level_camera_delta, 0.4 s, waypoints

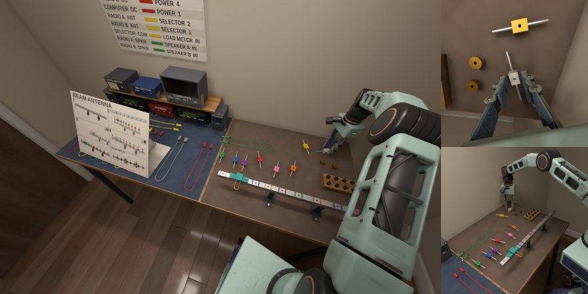R 539 637 503, 1 100 0, -9 0 100, 30. Head 33 52. Camera 676, 0 78 62, 100 0 0

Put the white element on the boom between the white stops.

R500506500500500500500 E499500
